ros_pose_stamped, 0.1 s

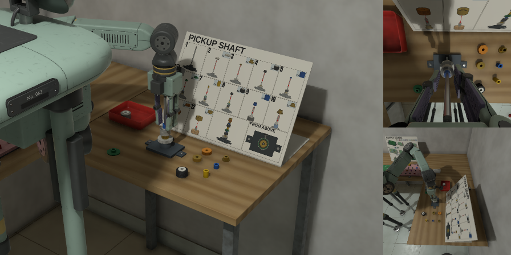R 600 -20 96, 0 0 -100, 1 -100 0, 31. Base. Camera -683 -969 953, 73 49 -48, 56 -83 1
pose: {position: {x: 0.6004, y: -0.0195, z: 0.0962}, orientation: {x: 1.000, y: 0.005, z: 0.002, w: 0.001}}
gripper: {position: 0.0309}
base: {forward: 0.0000, left: 0.0000, turn_left: 0.000}

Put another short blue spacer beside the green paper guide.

pose: {position: {x: 0.6005, y: -0.0195, z: 0.0961}, orientation: {x: 1.000, y: 0.005, z: 0.002, w: 0.001}}
gripper: {position: 0.0000}
